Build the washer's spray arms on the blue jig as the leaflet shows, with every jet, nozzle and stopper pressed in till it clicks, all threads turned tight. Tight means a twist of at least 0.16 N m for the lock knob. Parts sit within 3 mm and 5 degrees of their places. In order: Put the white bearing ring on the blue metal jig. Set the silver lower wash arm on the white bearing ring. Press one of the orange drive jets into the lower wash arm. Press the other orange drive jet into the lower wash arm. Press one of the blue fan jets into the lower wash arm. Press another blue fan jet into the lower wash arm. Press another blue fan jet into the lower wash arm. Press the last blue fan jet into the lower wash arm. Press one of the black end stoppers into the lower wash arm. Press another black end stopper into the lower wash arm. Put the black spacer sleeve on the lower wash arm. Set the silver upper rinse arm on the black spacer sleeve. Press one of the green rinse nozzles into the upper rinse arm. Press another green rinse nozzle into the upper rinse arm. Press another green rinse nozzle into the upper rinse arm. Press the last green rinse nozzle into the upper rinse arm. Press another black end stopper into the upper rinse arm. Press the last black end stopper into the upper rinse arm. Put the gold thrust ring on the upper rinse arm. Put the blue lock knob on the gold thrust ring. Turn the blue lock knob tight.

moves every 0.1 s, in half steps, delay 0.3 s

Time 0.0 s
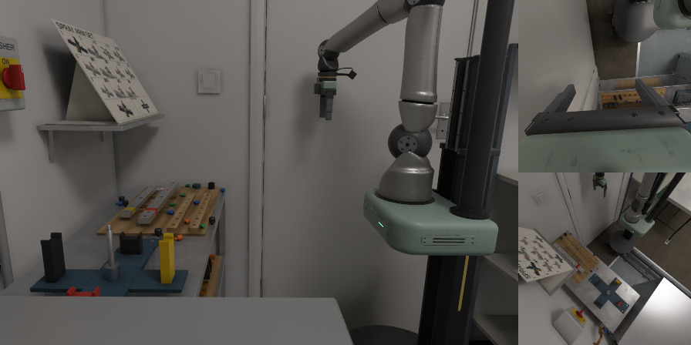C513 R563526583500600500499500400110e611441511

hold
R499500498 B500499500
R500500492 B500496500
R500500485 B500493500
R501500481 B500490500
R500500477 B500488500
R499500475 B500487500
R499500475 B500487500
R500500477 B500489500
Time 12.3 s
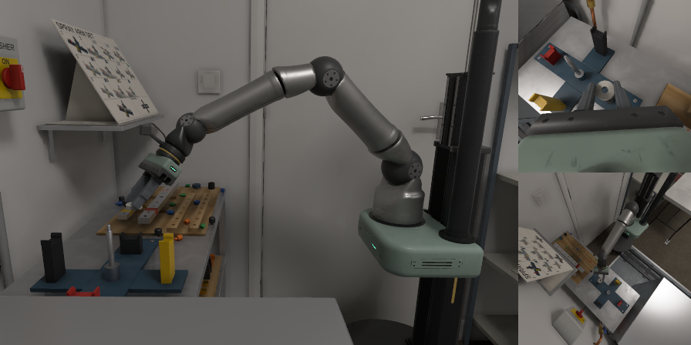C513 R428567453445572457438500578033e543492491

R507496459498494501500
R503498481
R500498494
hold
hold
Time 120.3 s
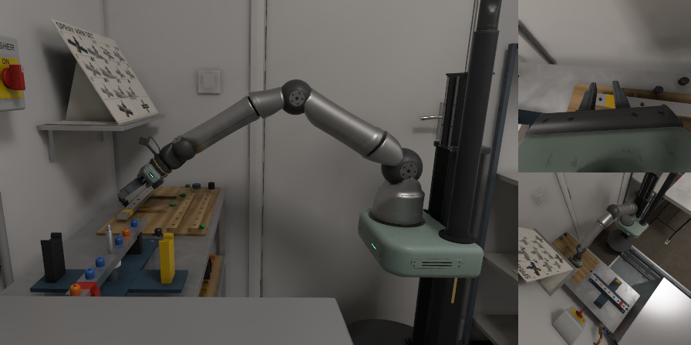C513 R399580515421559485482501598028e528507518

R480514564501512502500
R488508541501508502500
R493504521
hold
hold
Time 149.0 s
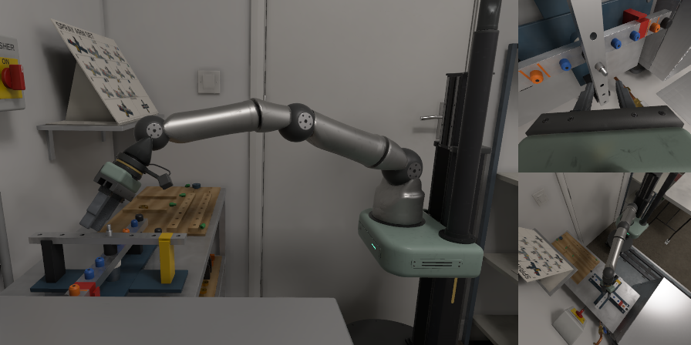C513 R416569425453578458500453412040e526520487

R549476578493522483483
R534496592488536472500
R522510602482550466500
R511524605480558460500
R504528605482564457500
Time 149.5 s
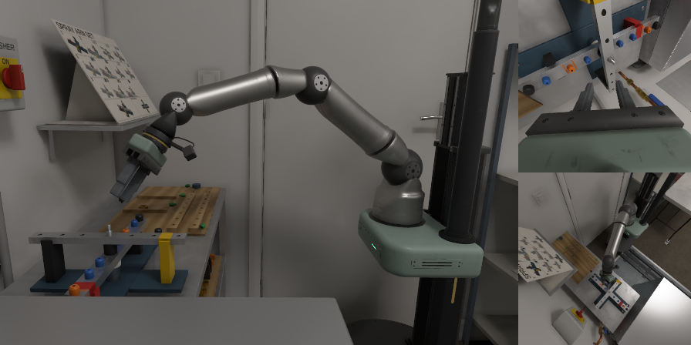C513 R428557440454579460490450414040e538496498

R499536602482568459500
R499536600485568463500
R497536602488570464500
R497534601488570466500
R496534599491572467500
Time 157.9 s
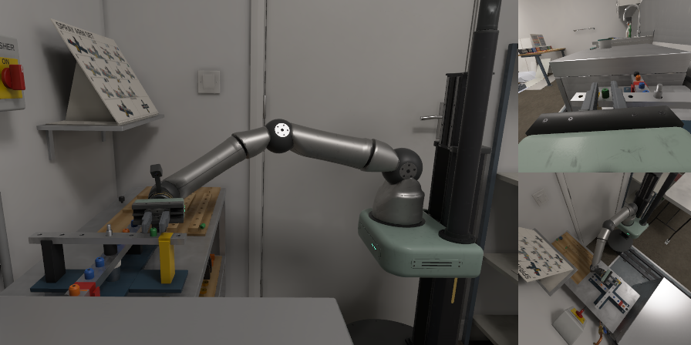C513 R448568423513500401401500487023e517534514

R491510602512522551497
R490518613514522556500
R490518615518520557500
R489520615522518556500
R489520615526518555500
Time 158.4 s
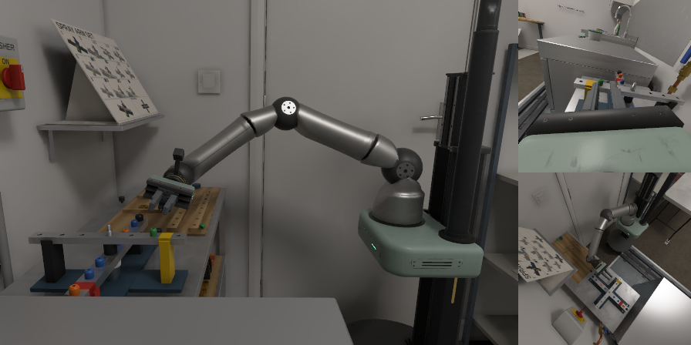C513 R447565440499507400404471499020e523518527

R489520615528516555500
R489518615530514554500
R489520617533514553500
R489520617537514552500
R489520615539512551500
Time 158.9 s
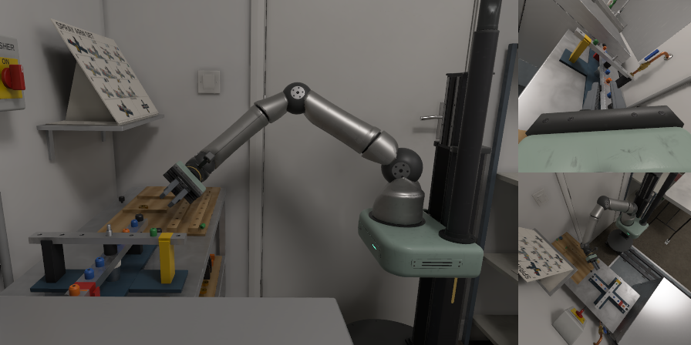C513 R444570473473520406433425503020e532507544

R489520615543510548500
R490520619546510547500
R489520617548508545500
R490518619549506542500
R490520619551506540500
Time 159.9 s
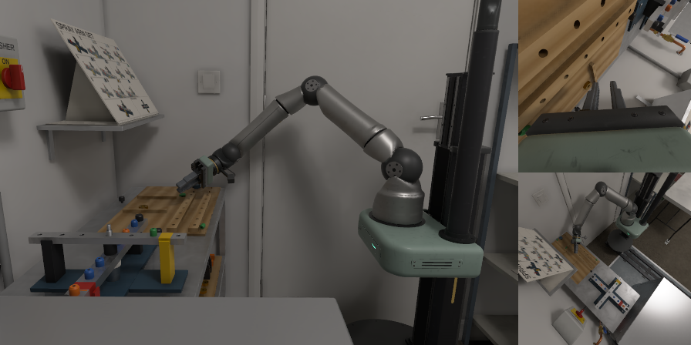C513 R437582542428542445512428431020e550501567

R493514585544502517500e511514524
R494510562534502511500
R495506543525502508500
R498504521
R500502508
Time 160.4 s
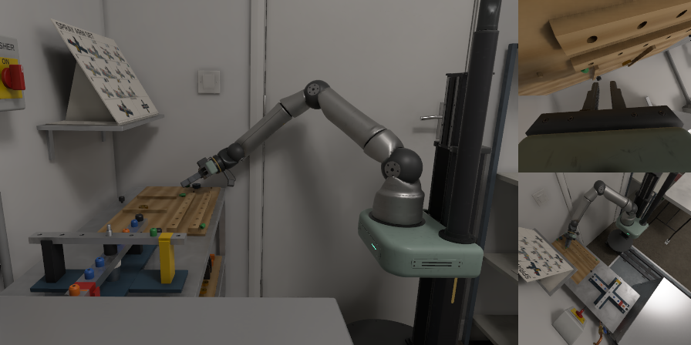C513 R434586570417546468522473406020e554505574

hold
R500500500
R499500498501500498500
R498502499510502485500
R498504499519504470500
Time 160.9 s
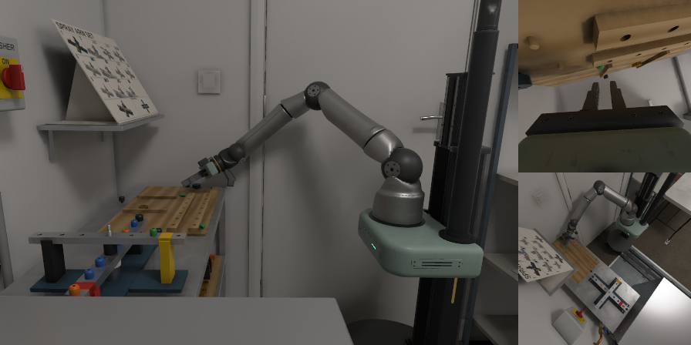C513 R434587574416546472522480404020e554506576

R496502495524504460500
R496504499528504453500
R494502500528504451500
R496500499528504451500
R498500499527504449500
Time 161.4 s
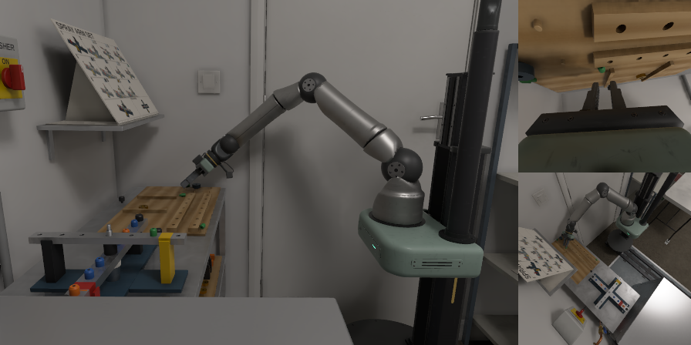C513 R434588574426564480517488402020e547499561

R498502499529504448500
R496506501527502449500
R496506499525502449500
R496506499521502457500
R499504498514502469500
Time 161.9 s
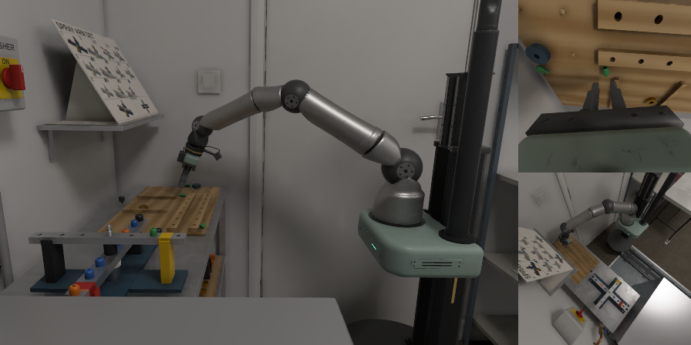C513 R432588574468595505513510401020e530506532

R502504499508502483500
hold
hold
hold
hold
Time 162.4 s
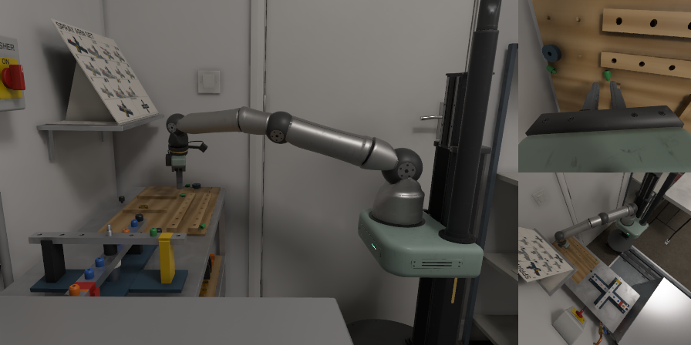C513 R432589573496598519516519403020e519529532

hold
R501500502493500512500
R502498501487498528500
R504494501484498538500
R504498499479498545500e549404503
R504496501476498548500
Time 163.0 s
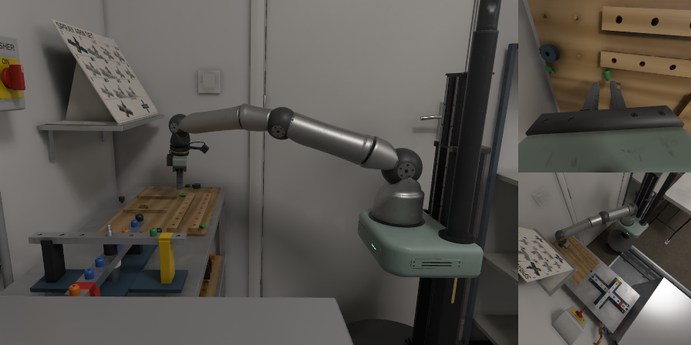C513 R431589574493598517515518403020e520526531

R506494500474498549500
R504498501472498549500
R504496501472498549500
R502496501472496549500
R502494501472496549500
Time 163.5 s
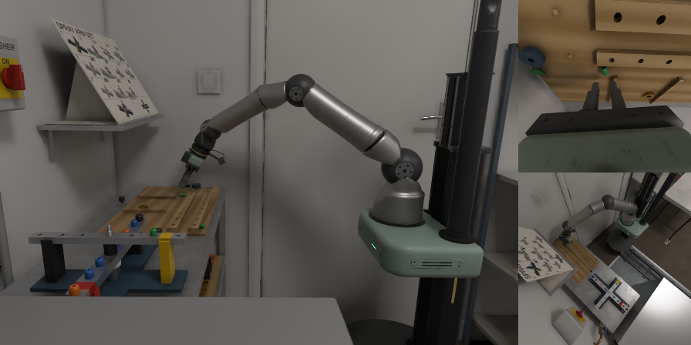C513 R433588574453588497513503401020e534501536

R503494503474496542500
R503492503479496535500
R501494502486496525500
R499496504
hold
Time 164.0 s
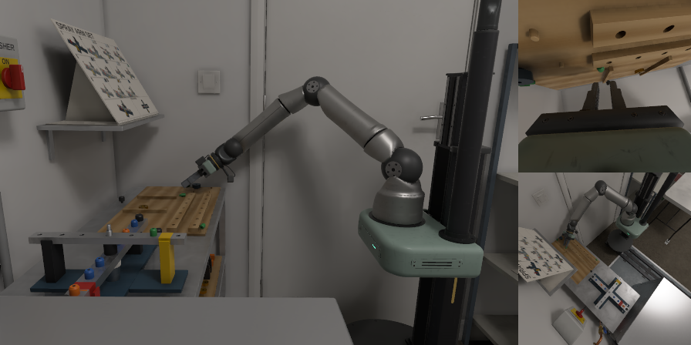C513 R434588574419554476518484403020e552502570

R500500500498500501500
hold
hold
R498508501
R496520501
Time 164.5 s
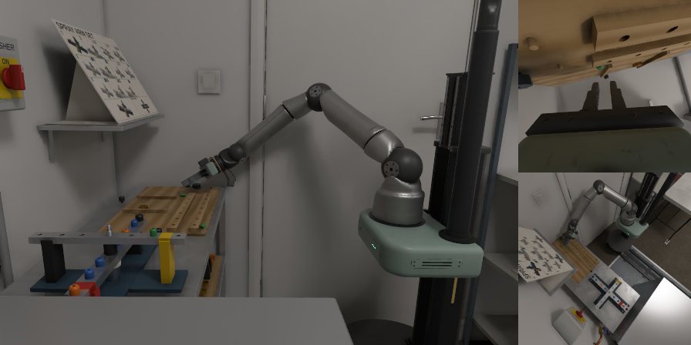C513 R434587574416546472521481404020e556507578

R496528501
R498528501
R501524502
R501522502
R500514500
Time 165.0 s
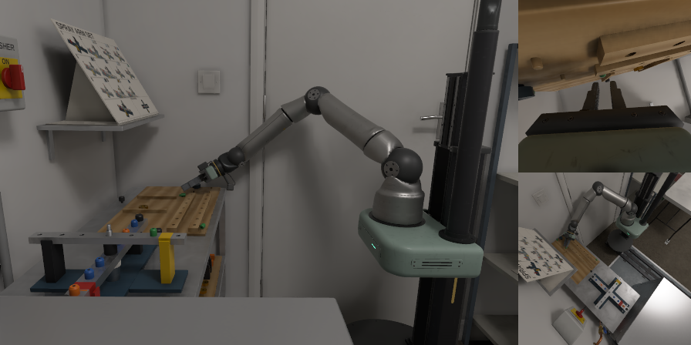C513 R434591574416546472521480404020e555510580

R500506500
hold
R501500502500500500481
hold
hold
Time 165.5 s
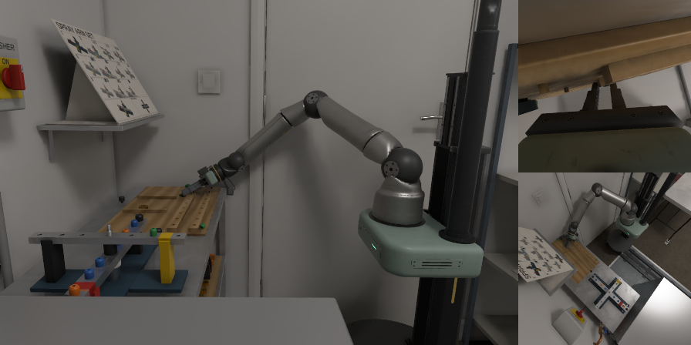C513 R434595574416546472521481404020e554513582

hold
hold
hold
R499478498
R500458492498500499500
R501458465489504491500
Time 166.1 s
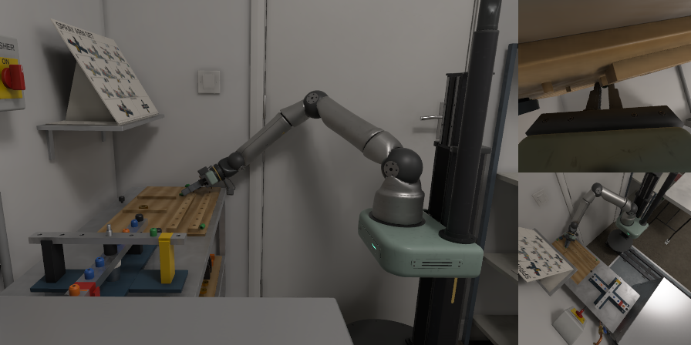C513 R434595574416546472521481404012e555513582

R500468434476508482500
R501476406468514474500
R503482393465518470500
R503484385462520469500
R503484385462520467500
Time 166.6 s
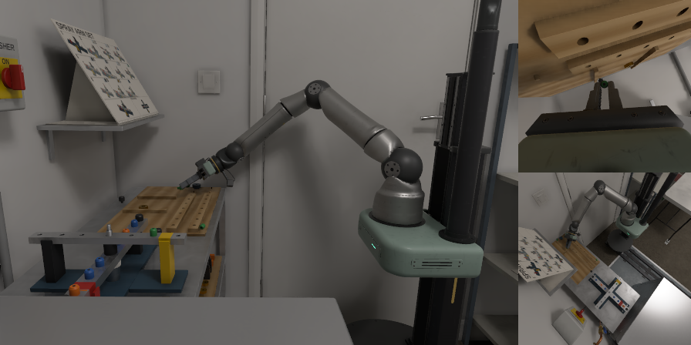C513 R434586564419550470514467407012e554505575

R503484385463522465500
R503484385465524464500
R503482385468524465500
R501482385468526465500
R502484387469528465500
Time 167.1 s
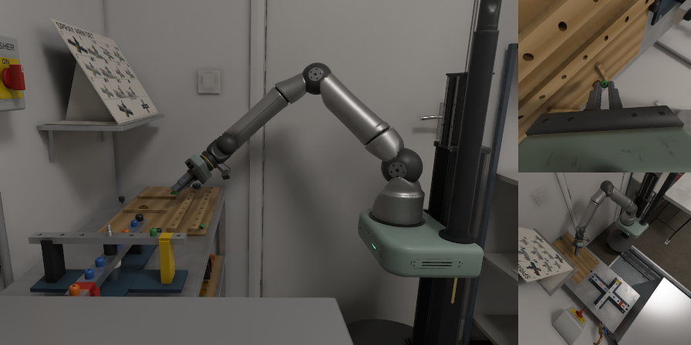C513 R435582536429561466485439422012e549492552

R503484385469528465500
R503482385471530464500
R502484387473532462500
R502484387475532463500
R503484385477532463500
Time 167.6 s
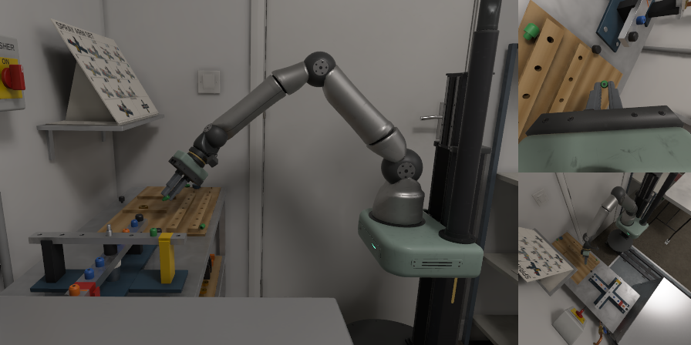C513 R436577500444573461443432454012e545486524

R503484385477532463500
R501484385479534462500
R502484387482534464500
R504484387483534463500
R502484387483536463500
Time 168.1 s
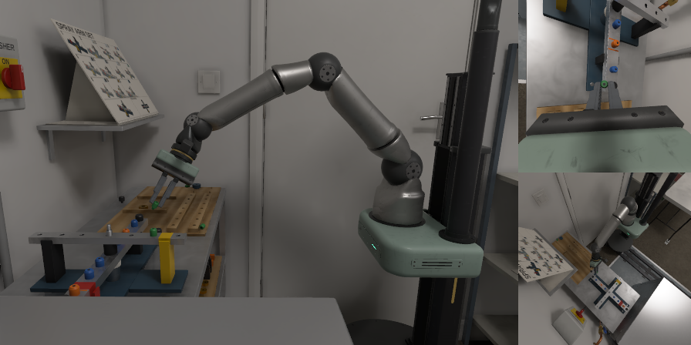C513 R437573469460582458413452490012e544489501

R500486390486536464500
R502488404489530468500
R501488421491526474500
R501490444493520481500
R502496462496512487500
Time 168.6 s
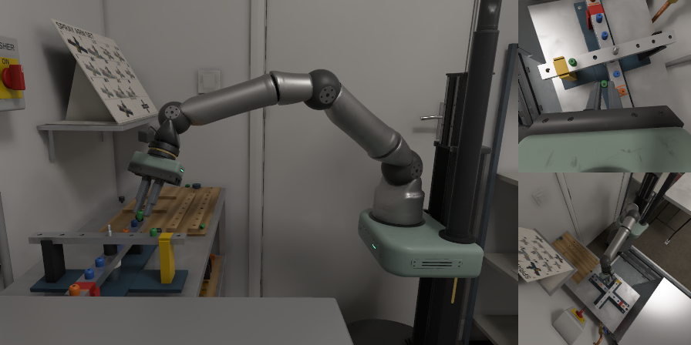C513 R437568438476587457404486525012e540500483

R501498481498506494500
hold
hold
hold
hold
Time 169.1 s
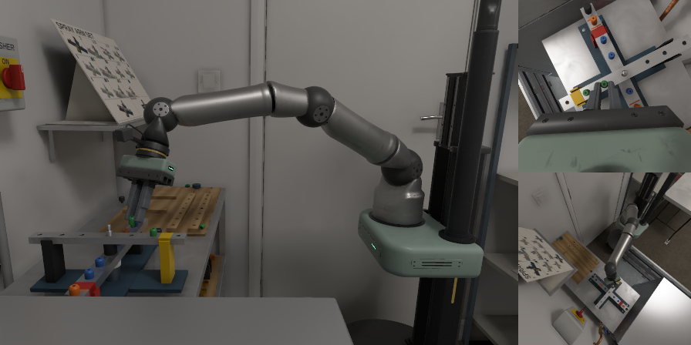C513 R438567426482588457408500538012e535511478

hold
R498512499502500499500
R495524497
R497526497502500499500
R499516498
R499514498502500499500
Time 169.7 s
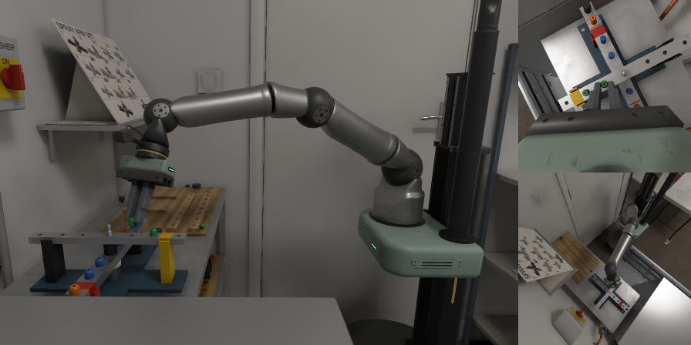C513 R438568426482589457408499538012e535511477

R500520500
R500524500501500498500
R502528499
R502528499
hold
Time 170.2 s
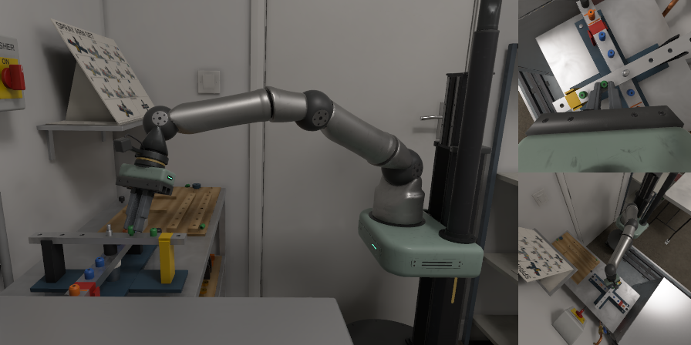C513 R437572426481589458408499538012e534513477

hold
R502510499
R500502500502500499510
R500500500500500500500
hold
hold
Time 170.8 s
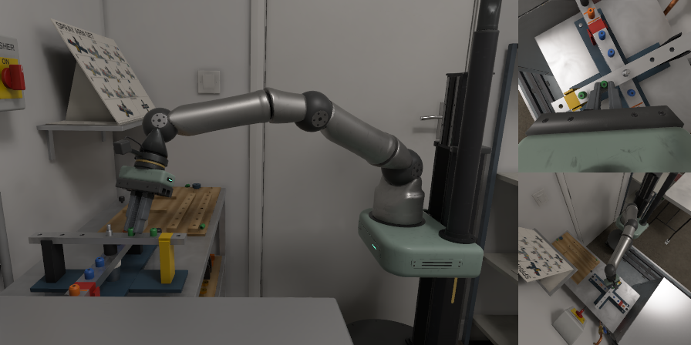C513 R437573426482589458408499538014e534513477

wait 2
R500480500
R503460503502496501500
R512466528507480504500
R522490558515462508509e514468513
R532516586522444511500
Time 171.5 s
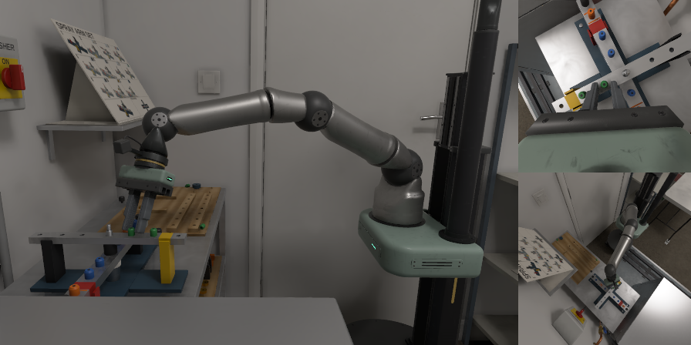C513 R437571426482589458408499538022e534513477

R543532602525430510500
R544540612525424508500
R544540612523420508500
R546540612520420505500
R546540612519420501500
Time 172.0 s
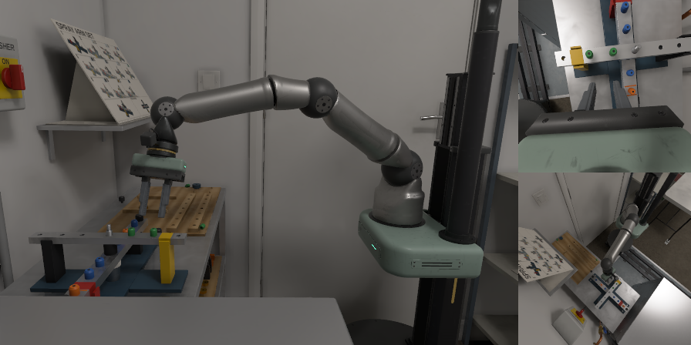C513 R444570444491594467401489497031e538504482

R544542612516418498500
R543540610513420496500
R540536599511428495500
R534532584509438493500
R524524564507452494500
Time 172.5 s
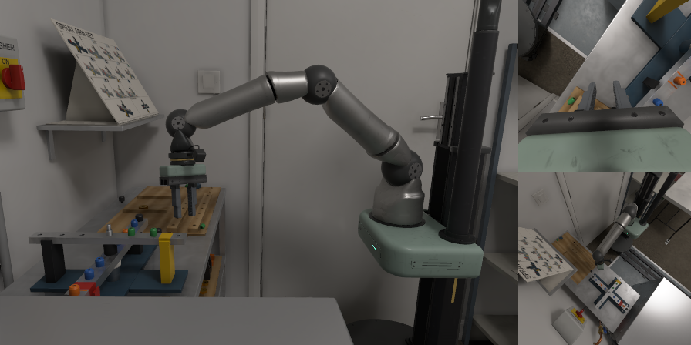C513 R456582475506598483432492427031e539497492

R517516545503468495500
R510506520501484498500
R504502505
hold
hold
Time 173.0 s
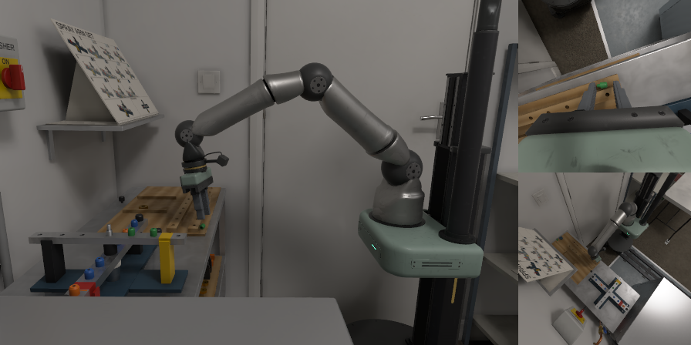C513 R465589496516599495478499402031e538495500

R498514501
R498528501
R500532500
R500528500
R500524500
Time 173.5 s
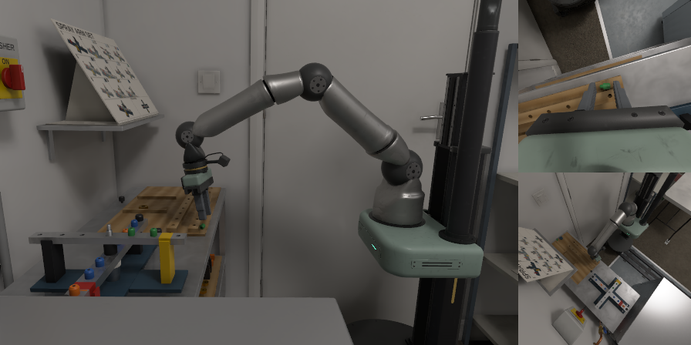C513 R465591496517599496480500402031e538496500

R500518500
hold
hold
R500500500500500500469
hold
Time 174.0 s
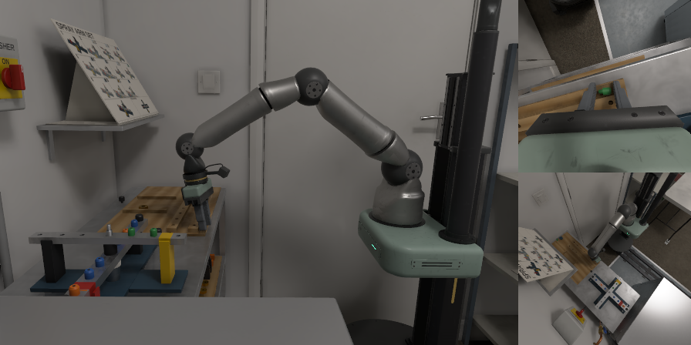C513 R465598496517599496480500402031e536499499

hold
hold
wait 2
R500480500
R498460492500504500500
R490462465500512500500
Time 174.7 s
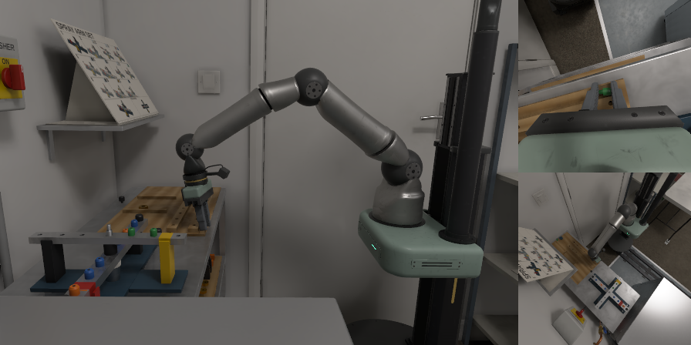C513 R465598496517599496480500402022e535499499

R483478432500520500500
R480492406500526500500
R477500394498532501500e490532449
R479510402498530501500
R482518422498524501500
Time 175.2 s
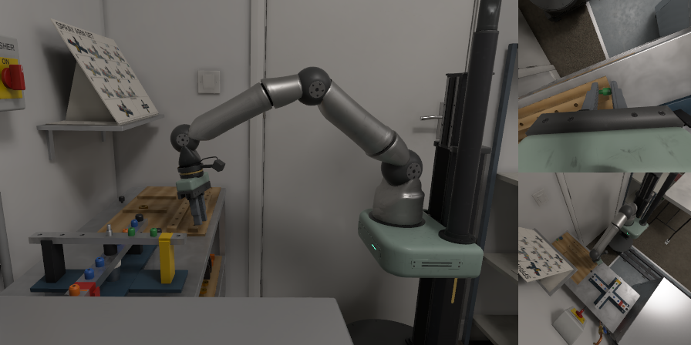C513 R462591486516599495469500405022e537498496

R490526455498514501500
R497532480
R498522494500502500500
hold
hold
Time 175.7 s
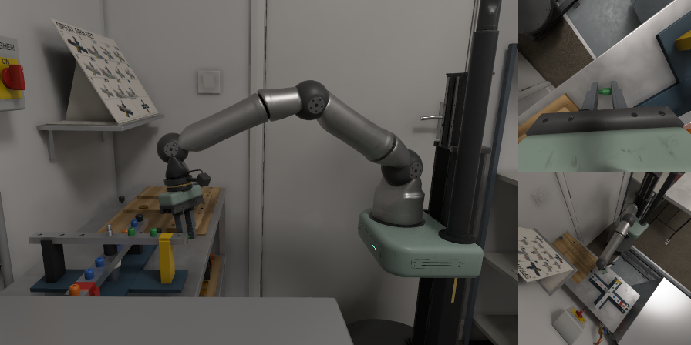C513 R458594466515598491450499413022e534507486

hold
R501506502
R501510502
R500514500
R500512500
R500508500
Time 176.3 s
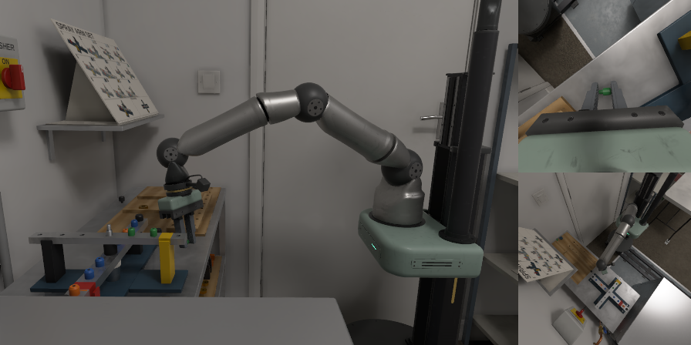C513 R458597465515598490449499414022e533508485

hold
hold
hold
R500500500500500500510
R500500500500500500509
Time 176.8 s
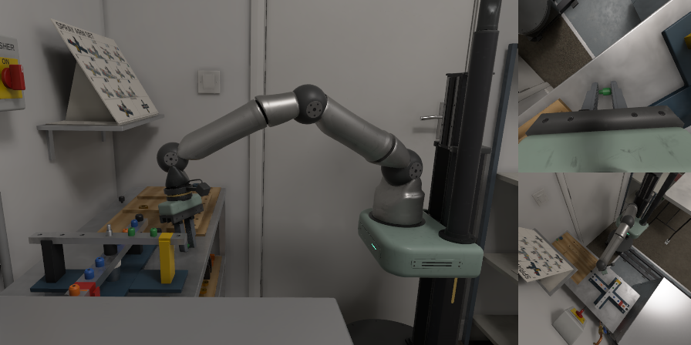C513 R458600465515598490449499414022e532509485

hold
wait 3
R500480500
R500464500502504499492
R498464501510526499500
R496474499522552496500
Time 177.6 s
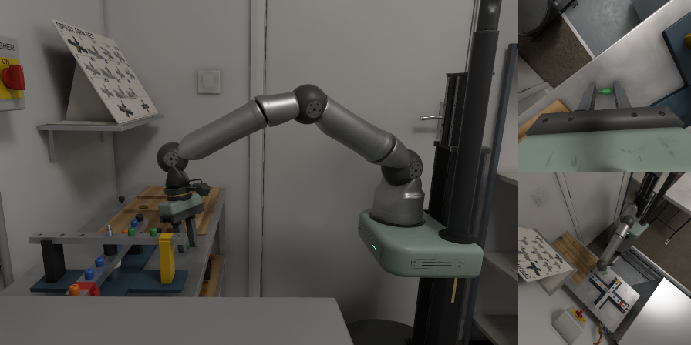C513 R458600465515598490449499414031e532509485

R496482499528566496500
R496492499531570498500
R496496499529572500500
R496496499530572504500
R496498499531570506500
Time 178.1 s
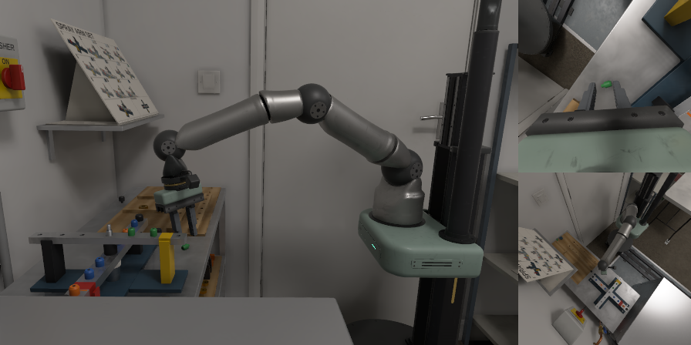C513 R457592465515599497428509431031e534510481

R496500499531570508500
R496500499530570512500
R496498499529568515500
R496500499525556514500
R496502501520542511500
